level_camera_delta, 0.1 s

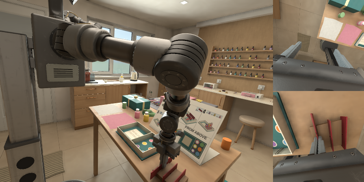R 153 431 461, 0 100 0, 67 0 -74, 2. L -364 -2 1230, 0 100 0, 61 0 -80, 110. Base. Camera 466, 2 22 97, 100 -8 0

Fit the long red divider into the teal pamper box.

R500485500500500500498
